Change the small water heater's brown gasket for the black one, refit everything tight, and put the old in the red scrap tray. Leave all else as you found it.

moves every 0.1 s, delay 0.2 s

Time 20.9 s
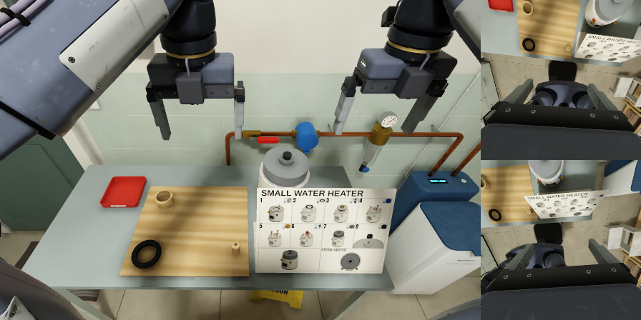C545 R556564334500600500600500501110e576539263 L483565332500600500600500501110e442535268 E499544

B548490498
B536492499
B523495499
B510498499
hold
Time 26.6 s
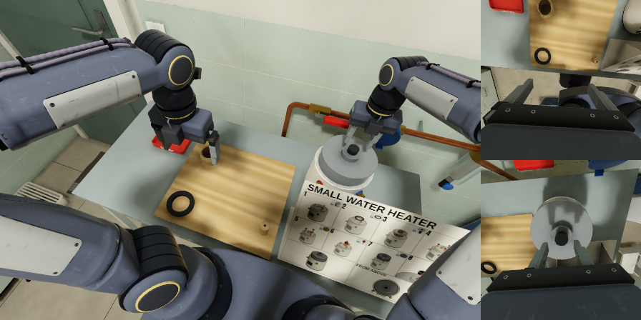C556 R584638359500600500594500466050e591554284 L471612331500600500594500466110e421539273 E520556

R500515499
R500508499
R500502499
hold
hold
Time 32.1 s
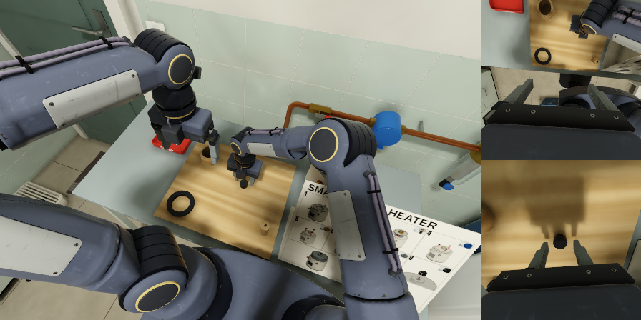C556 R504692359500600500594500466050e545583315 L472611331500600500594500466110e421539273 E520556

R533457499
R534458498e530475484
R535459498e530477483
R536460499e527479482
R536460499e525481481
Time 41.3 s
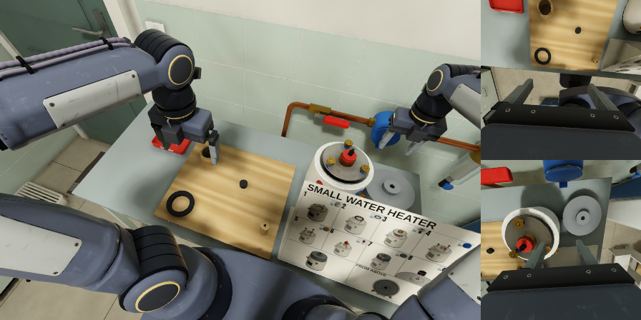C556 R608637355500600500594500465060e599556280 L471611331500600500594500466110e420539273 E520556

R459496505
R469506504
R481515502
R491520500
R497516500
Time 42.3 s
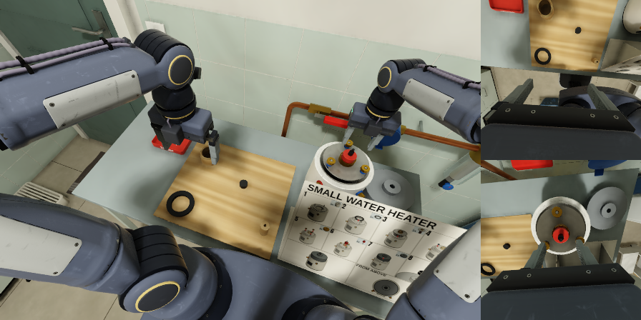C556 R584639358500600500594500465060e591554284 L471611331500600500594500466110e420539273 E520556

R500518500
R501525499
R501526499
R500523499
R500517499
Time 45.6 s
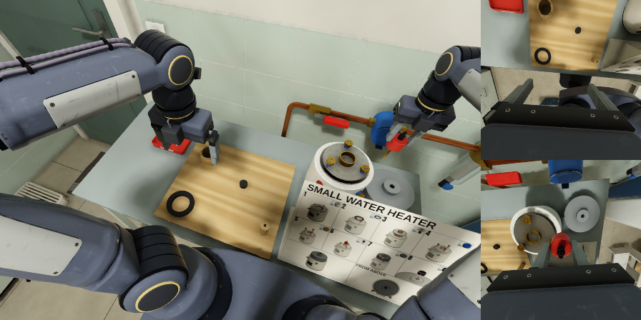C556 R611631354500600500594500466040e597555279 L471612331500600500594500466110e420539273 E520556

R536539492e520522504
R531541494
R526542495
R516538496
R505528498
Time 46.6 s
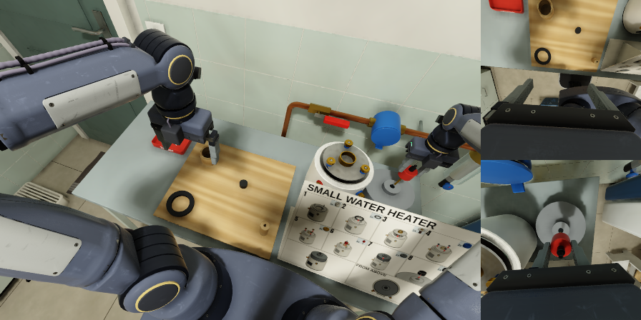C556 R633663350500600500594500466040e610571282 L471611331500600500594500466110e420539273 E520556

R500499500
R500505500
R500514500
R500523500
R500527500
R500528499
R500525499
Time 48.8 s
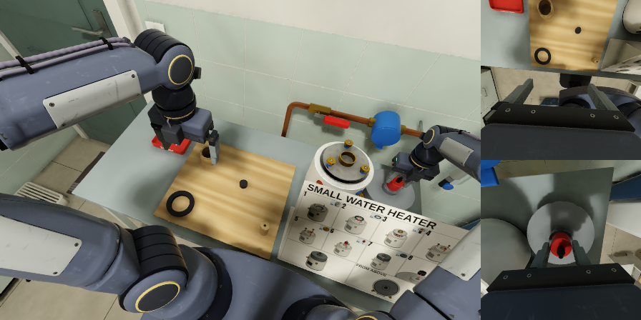C556 R633682350500600500594500465052e613580288 L471611331500600500594500466110e420539273 E520556

hold
R500495500
R500487500
R500477499
R499468499
R496461500500512500476
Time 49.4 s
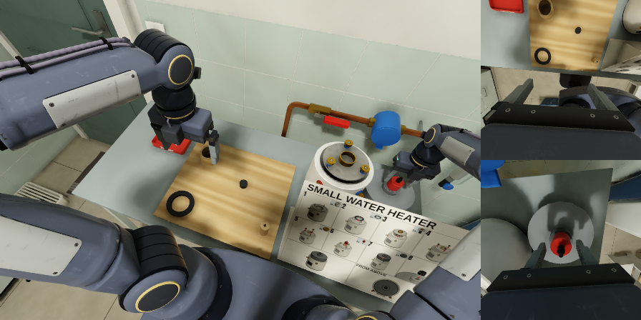C556 R633680350500600500594500465060e612579287 L471611331500600500594500466110e420539273 E520556

R492452504500532500500e487477495
R484450507500545500500e482476499
R477450511500549500500e477476502
R471455513499549500500e475480506
R467459515500549500500
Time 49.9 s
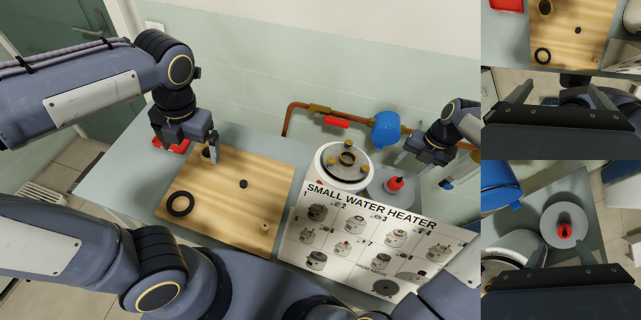C556 R630657352500600500572500431055e606567284 L471611331500600500594500466110e420539273 E520556

R463464518500550500500
R459471520500550500500
R455481522500550500500
R452493523500550500500
R455506521500547500500
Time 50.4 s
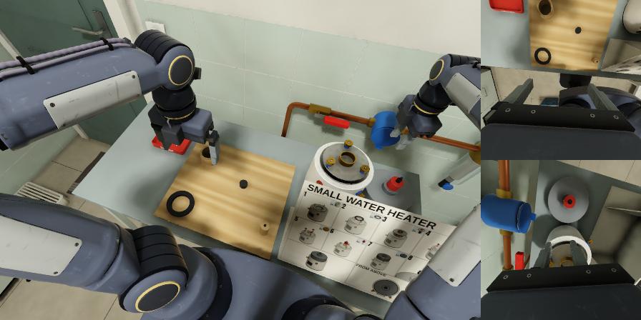C556 R609636363500600500477500403036e588558290 L471612331500600500594500466110e420539273 E520556

R461517518500544500500
R473523512501535500500
R487525505501523500500
R496520501501513501500
R500509499
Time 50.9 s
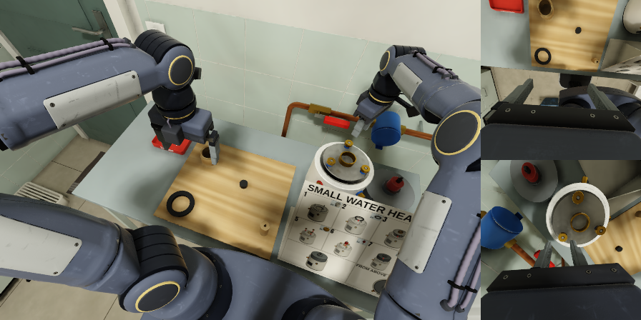C556 R589642373500600500416500446036e577561299 L471612331500600500594500466110e421539273 E520556

hold
hold
hold
R501510499
R500520498
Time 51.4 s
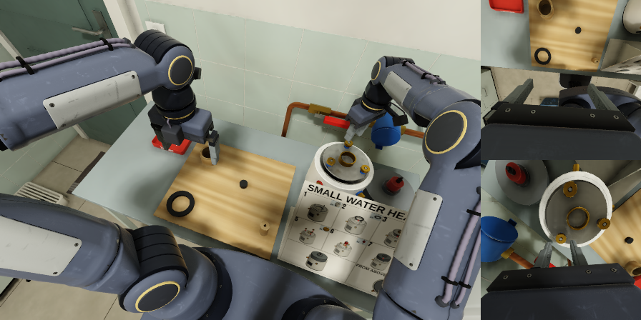C556 R589646373500600500412500452036e577562299 L471612331500600500594500466110e421539273 E520556

R500523497
R500517499
R500511499
hold
R500500499
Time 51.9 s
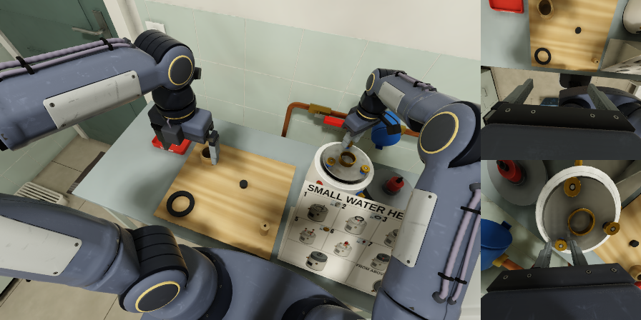C556 R589655373500600500412500452036e577565301 L471612331500600500594500466110e421539273 E520556

R500499499500500500475
hold
hold
hold
hold
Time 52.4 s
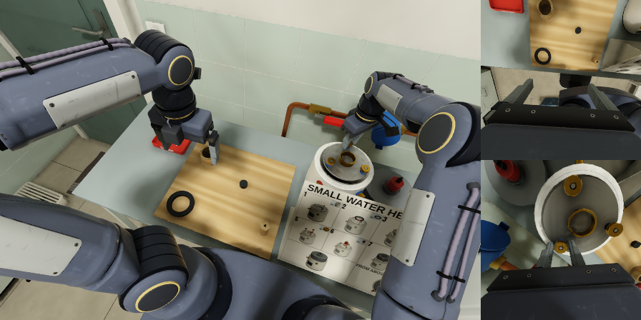C556 R589656373500600500412500452026e577565302 L471612331500600500594500466110e421539273 E520556

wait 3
R500499499500475500500e509503499
R500499499500451500500
R500499499500442500500
R500499498500442500500
R500499498500441500500
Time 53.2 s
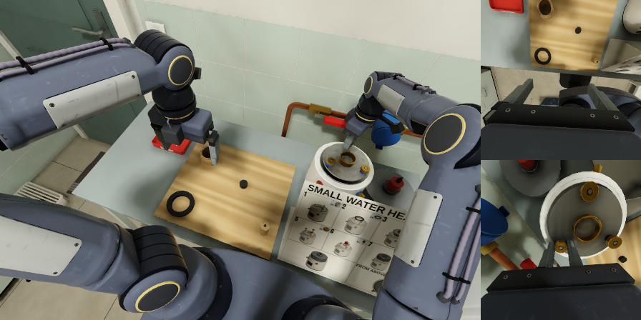C556 R589656373500600500435500424024e580566301 L471612331500600500594500466110e421539273 E520556

R500499498500442500500
R500499499500441500500
R500499499500441500500e515509498
R500499499500441500500
R500499499500441500500
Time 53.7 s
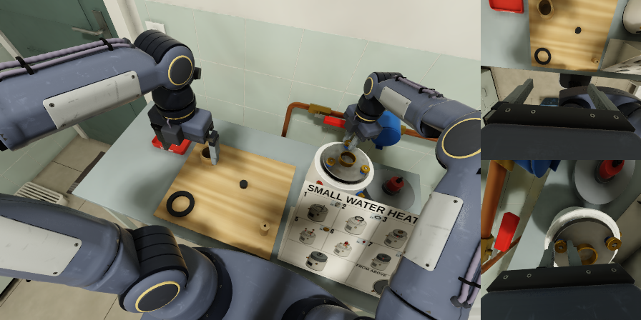C556 R589656373500600500548500412023e588569299 L471612331500600500594500466110e420539273 E520556

R500499499500441500500
R500499499500442500500
R500499498500442500500
R500499498500441500500
R500499499500441500500
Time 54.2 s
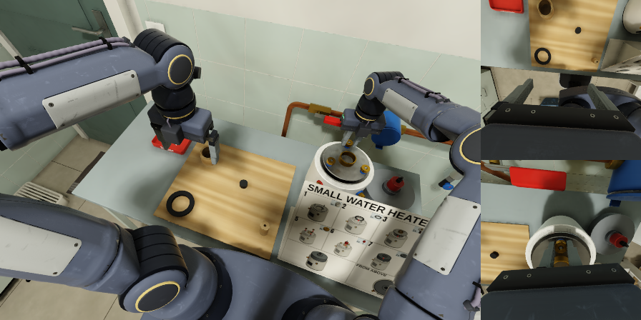C556 R589656373500600500600500492023e593571299 L471611331500600500594500466110e420539273 E520556

R500499499500442500500e511510500
R500499499500442500500
R500499499500442500500
R500499499500442500500
R500499499500442500500
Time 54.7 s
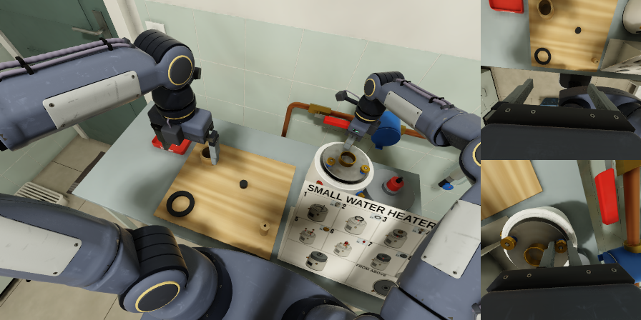C556 R588656373500600500552500586023e598575298 L471612331500600500594500466110e420539273 E520556

R500499499500441500500
R500499499500445500514e508510498
R500499499500466500513
hold
R500499499500498500500
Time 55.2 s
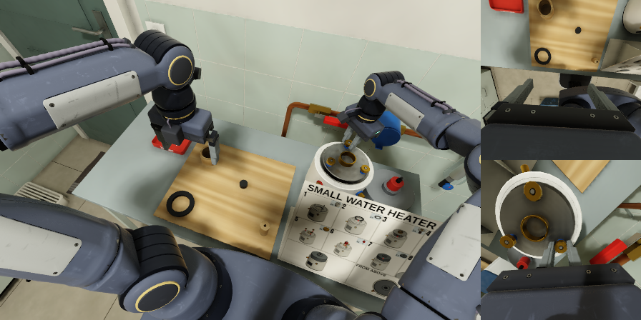C556 R589656373500600500449500586023e602579297 L471612331500600500594500466110e420539273 E520556

R500500498500504500500
R500500498500524500500
R499499499500545500500
R499499499500554500500
R500499499500558500500
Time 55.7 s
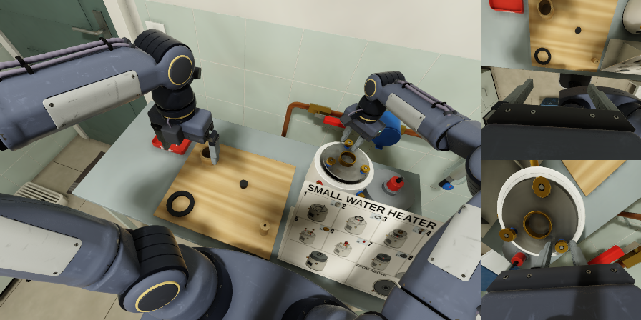C556 R589656372500600500453500588036e602579297 L471611331500600500594500466110e420539273 E520556

R500499499500556500500e494495501
R500499499500557499500
R500499499500557499500
R500499499500557500500
R500499499500558500500
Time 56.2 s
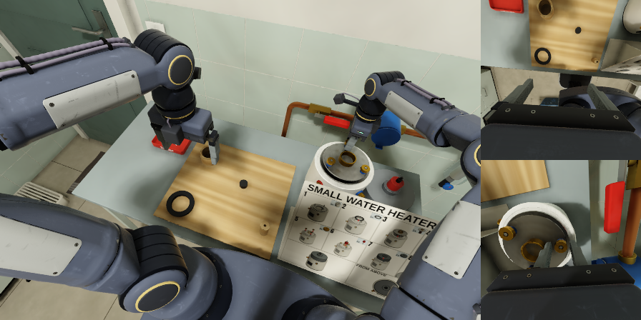C556 R589656373500600500553500585036e598575298 L471611331500600500594500466110e420539273 E520556

R500499499500557500500
R499499499500557500500e493495501
R500499499500557500500
R500499499500556500500
R500499499501557500500
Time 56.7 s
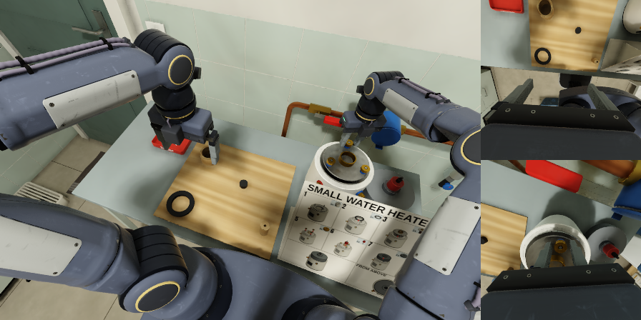C556 R589656373500600500600500493036e593571299 L471612331500600500594500466110e421539273 E520556

R500499499501557500500
R500500498500557500500
R500500499500557500500
R500499499500557500500e490498503
R500499499500557500500
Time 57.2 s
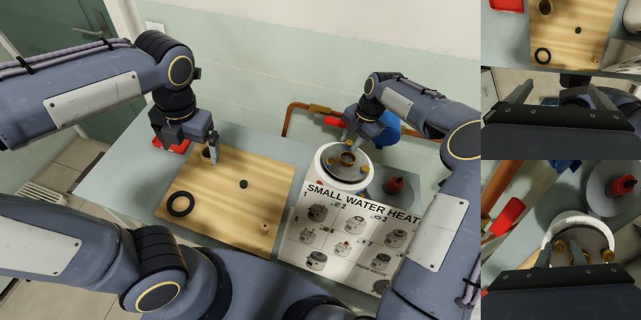C556 R589656372500600500533500405036e585567300 L471612331500600500594500466110e420539273 E520556

R500499499500556500500
R500499499500556500500
R500499499500552500475
R499499499500533500500
hold
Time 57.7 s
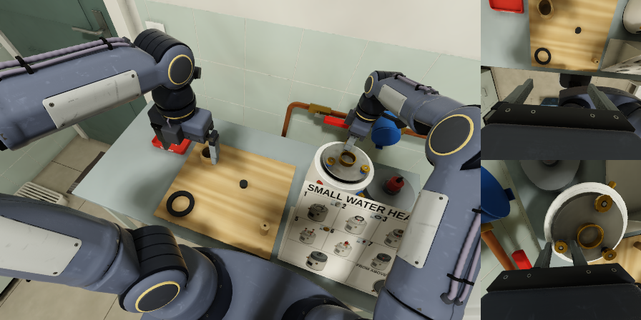C556 R589656373500600500433500426036e579566302 L471611331500600500594500466110e420539273 E520556

hold
R501500498
hold
R501500498500500500500
hold
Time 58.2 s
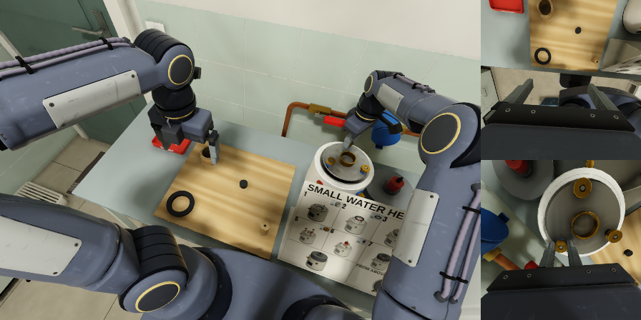C556 R589656373500600500420500440023e578565302 L471611331500600500594500466110e421539273 E520556

hold
R500500498500476500500
R500500498500451500500e514504497
R501500498500441500500
R501500498500442500500
R501500498500442500500
R501500499500441500500
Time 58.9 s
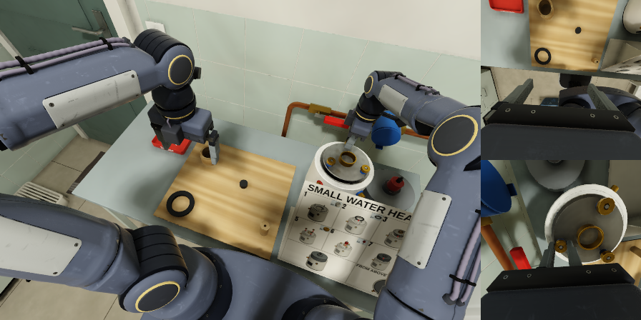C556 R588656373500600500466500406023e583566301 L471611331500600500594500466110e420539273 E520556

R501500499500442500500
R501500499500440500500
R501500499500441500500
R501500499500442500500e514508498
R501500499500443500500
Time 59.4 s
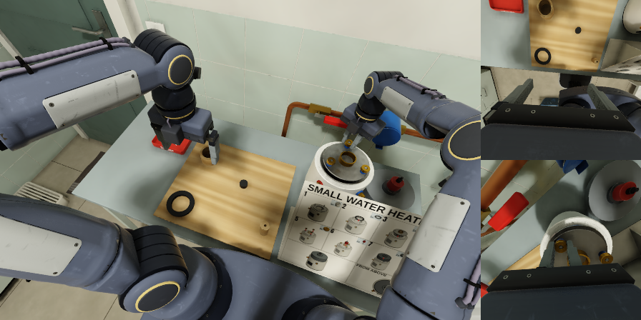C556 R589656373500600500568500427023e589569299 L471611331500600500594500466110e421539273 E520556

R500500499500442500500
R500500499500441500500
R500500499500441500500
R500500499500442500500
R500500499500442500500e510510499
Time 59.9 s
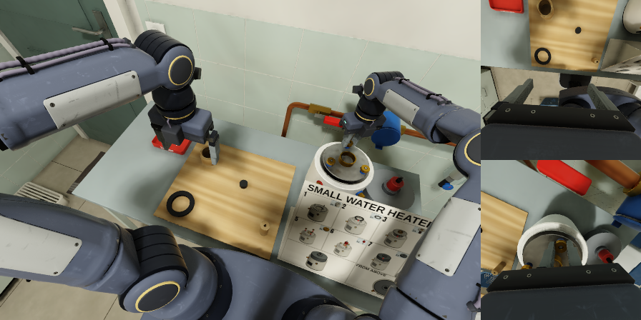C556 R589656373500600500596500528023e595572298 L471612331500600500594500466110e421539273 E520556

R500500499500442500500
R500500499500441500500
R500500499500442500500
R500500499500442500500
R500500499500441500500e508511500
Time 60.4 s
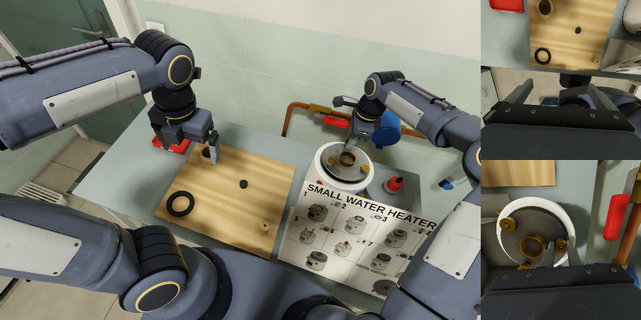C556 R589656373500600500518500598023e600576297 L471611331500600500594500466110e420539273 E520556

R500500498500446500515
R500500498500465500513
hold
hold
hold
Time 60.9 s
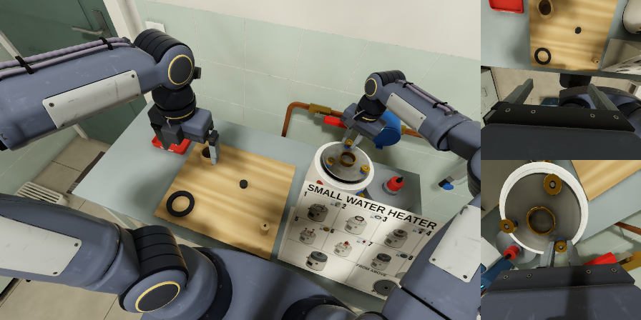C556 R589656373500600500431500572023e603580297 L471611331500600500594500466110e420539273 E520556

R499498500500500500500
R499498500500504500500
R500499499500524500500
R500499499500545500500
R499499499500555500500
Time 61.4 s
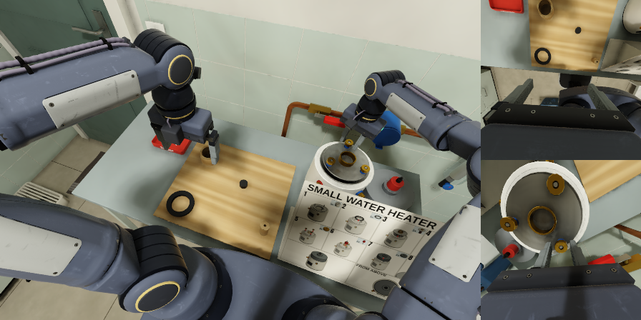C556 R589656373500600500431500572036e603580297 L471611331500600500594500466110e420539273 E520556

R500499499500557500500e495495501
R500499499500556500500
R500500499500556500500
R500499499500557499500
R500499499500556500500
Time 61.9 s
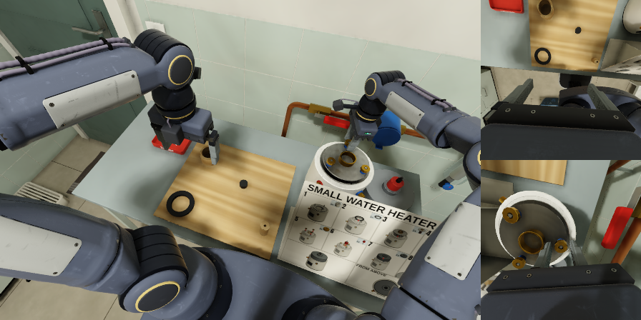C556 R589656373500600500520500598036e600577297 L471611331500600500594500466110e420539273 E520556

R500499499500558500500
R500499499500557500500e493496502
R500499499500556500500
R500499498500557500500
R500499499500557500500
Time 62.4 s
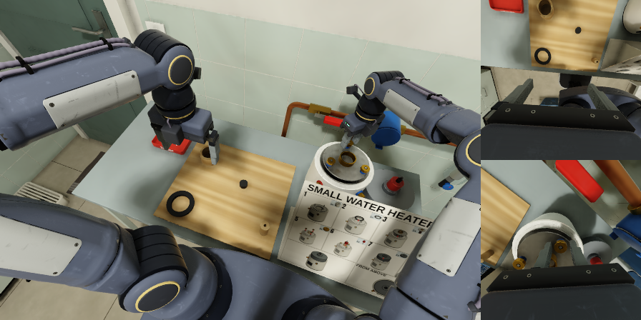C556 R589656373500600500596500529036e595573298 L471611331500600500594500466110e420539273 E520556

R499499499500557500500
R500499499500557500500
R500499498500558500500
R500500499500557500500e491496502
R500500499500557500500
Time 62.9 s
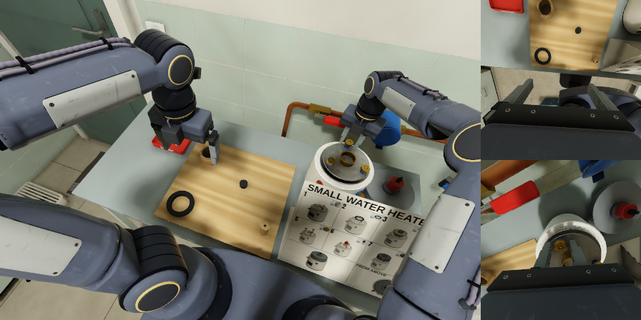C556 R589656373500600500563500423036e588568300 L471611331500600500594500466110e420539273 E520556

R500499499500557500500
R500499499500558500500
R499499499500556500500
R500500499500553499475
R500500499500532499500e496500501
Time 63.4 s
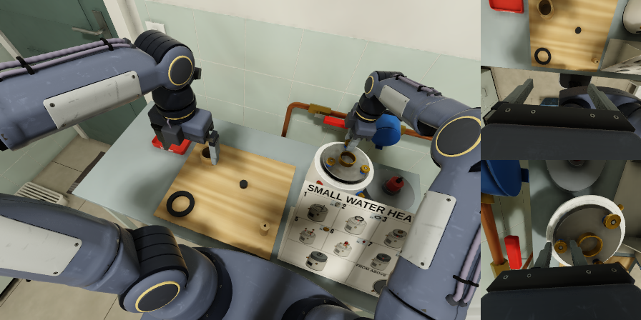C556 R589656373500600500473499404036e583567301 L471612331500600500594500466110e421539273 E520556

R500499499501512500500
hold
R501499498500500500500
hold
hold
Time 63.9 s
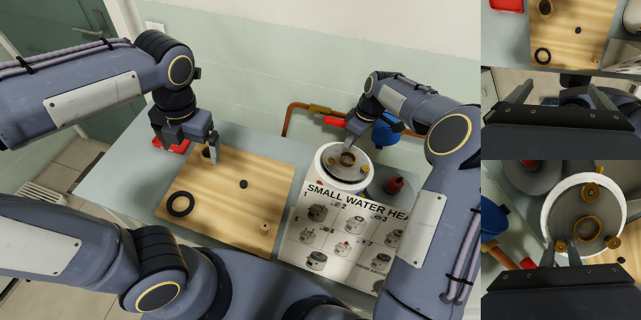C556 R588656373500600500429500430024e580566301 L471612331500600500594500466110e420539273 E520556

hold
R500499498500475500500
R500499498500451500500
R500499498500443500500
R500499498500441500500
R500499498500441500500
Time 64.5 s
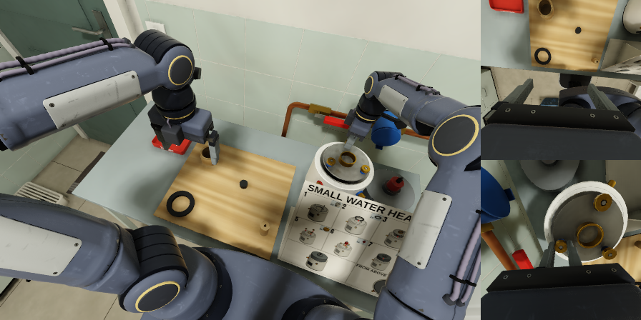C556 R589656373500600500458500409023e583566300 L471612331500600500594500466110e420539273 E520556

R500499499500441500500
R500499499500442500500
R501499499500442500500
R501499499500442500500
R500499499500441500500e513510499
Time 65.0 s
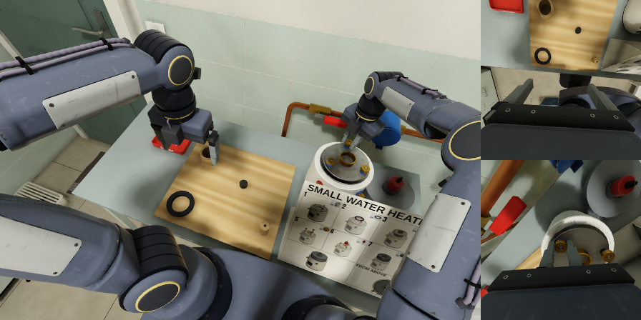C556 R588656373500600500570500429023e590569299 L471612331500600500594500466110e420539273 E520556

R500499499500442500500
R500499499500442500500
R500499499500443500500
R500499499500442500500
R500499499500441500500
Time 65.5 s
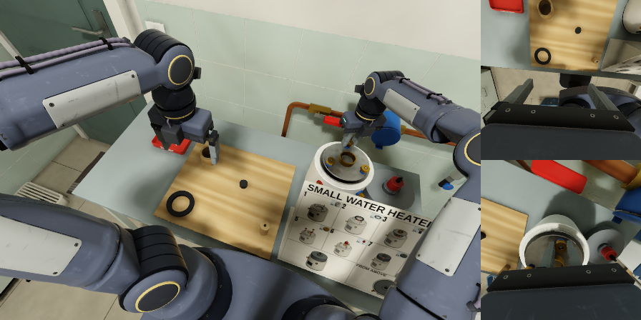C556 R588656373500600500598500521023e595572298 L471611331500600500594500466110e420539273 E520556

R500499499500442500500
R500499499500441500500e510510499
R500499499500442500500
R500499499500442500500
R500499499500441500500
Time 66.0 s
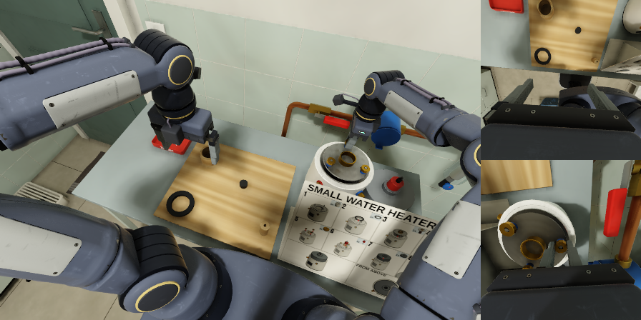C556 R589656373500600500526500597023e599577298 L471611331500600500594500466110e420539273 E520556

R500499499500442500500
R500499498500446500515
R500499498500465500513e506508500
hold
hold
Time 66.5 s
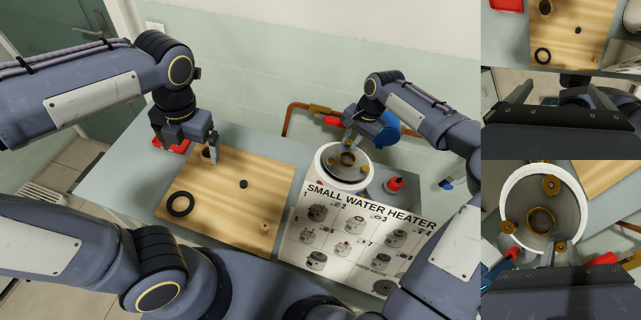C556 R589656373500600500423500564023e603581297 L471612331500600500594500466110e420539273 E520556

R500499499500500500500
hold
R499500499500504500500
R499500499500524500500
R500499499500545500500
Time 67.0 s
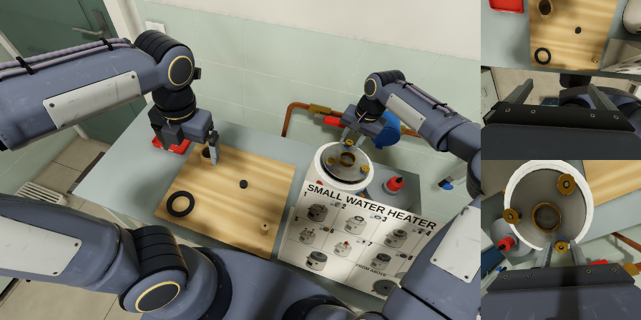C556 R589656373500600500421500561036e604581297 L471612331500600500594500466110e420539273 E520556

R500499499500555500500
R500499499501557500500
R500499499501556500500
R500499499500557500500
R500499499500556500500e494496502
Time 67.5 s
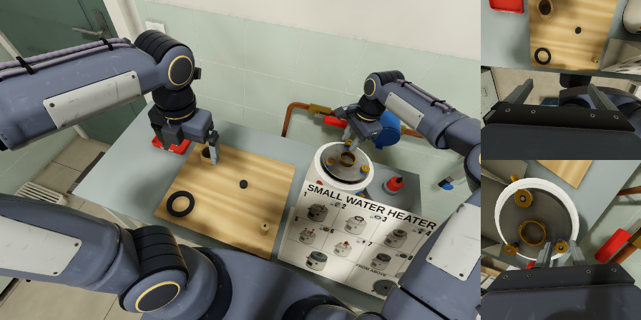C556 R589656373500600500485500599036e601578297 L471612331500600500594500466110e420539273 E520556

R500498499500557500500
R500499498500557500500
R500499499500556500500
R499499499500557500500
R500499499500557500500
